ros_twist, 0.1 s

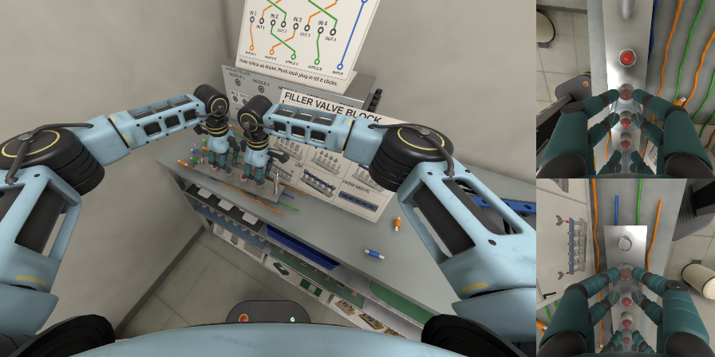R 507 28 86, 0 0 -100, -90 43 0, 15, tips 19 -15 131, 19 16 131, -19 16 131, -19 -16 130. L 558 141 87, 0 0 -100, 90 -43 -1, 16, tips 19 16 130, 19 -16 130, -19 -16 130, -19 16 130. Base. Head 0 52. Camera 130 1 553, 61 0 -79, 0 -100 0

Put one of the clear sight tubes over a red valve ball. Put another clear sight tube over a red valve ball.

right_twist: {linear: {x: 0.000, y: 0.000, z: 0.000}, angular: {x: 0.00, y: 0.00, z: 0.00}}
right_gripper: {position: 0.000}
right_thumb: {thumb_x: 0.000, thumb_y: 0.000, thumb_z: 0.000}
right_index: {index_x: 0.000, index_y: 0.000, index_z: 0.000}
right_middle: {middle_x: 0.000, middle_y: 0.000, middle_z: 0.000}
right_ring: {ring_x: 0.000, ring_y: 0.000, ring_z: 0.000}
left_twist: {linear: {x: 0.000, y: 0.000, z: 0.000}, angular: {x: 0.00, y: 0.00, z: 0.00}}
left_gripper: {position: 0.001}
left_thumb: {thumb_x: 0.000, thumb_y: 0.000, thumb_z: 0.000}
left_index: {index_x: 0.010, index_y: 0.000, index_z: 0.000}
left_middle: {middle_x: 0.000, middle_y: 0.000, middle_z: 0.000}
left_ring: {ring_x: 0.000, ring_y: 0.000, ring_z: 0.000}
cmd_vel: {linear: {x: 0.000, y: 0.000}, angular: {z: 0.00}}
head: {pan: 0.00, tilt: 0.00}
